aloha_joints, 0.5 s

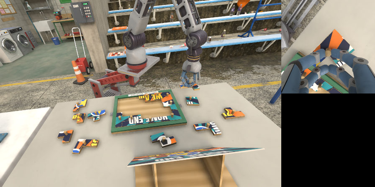R joints 12 27 122 1 31 -7, 728 -97 899, 0 0 -100, 99 -11 0, 8, tips 19 -12 146, 18 13 146, -18 6 144, -18 -5 144. Torso joints 414. Base. Camera 872 -768 1335, -48 63 -61, 83 55 -8
[0.215, 0.477, 2.125, 0.010, 0.539, -0.114, 0.07, 0.019, -0.012, 0.146, 0.018, 0.013, 0.146, -0.018, 0.006, 0.144, -0.018, -0.005, 0.144, 0.414, 0.000, 0.000, 0.000]

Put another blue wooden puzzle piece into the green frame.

[0.474, 0.434, 2.212, 0.010, 0.502, -0.390, 0.00, 0.019, -0.001, 0.142, 0.018, -0.002, 0.139, -0.018, -0.003, 0.140, -0.018, 0.003, 0.139, 0.414, 0.000, 0.000, 0.000]
